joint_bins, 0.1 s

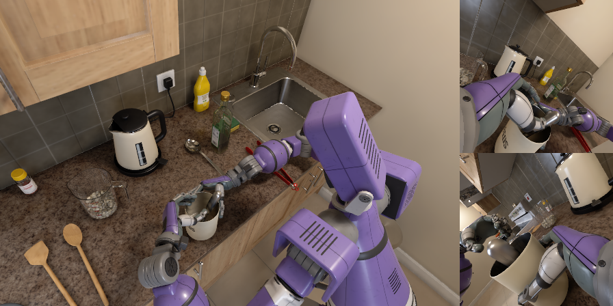R joints 101 13 -84 101 58 -20 93, 411 270 81, -48 83 -29, 87 50 0, 96, tips 16 -16 121, 21 100 126, 5 99 126, -12 97 121. L joints 21 56 48 115 120 -77 34, 389 310 183, -1 -92 -40, -100 4 -7, 38, tips 15 -20 124, 21 -73 126, 4 -73 125, -13 -73 122. Torso joints 364. Camera 76 569 894, 43 -50 -76, -67 -74 10

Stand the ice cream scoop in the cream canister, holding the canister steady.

132 132 126 129 136 131 125 255 128 126 127 128 133 126 128 133 126 128 132 128 128 127 128 118 130 123 122 102 128 128 128 128 128 128 128 128 128 128 128 128 128
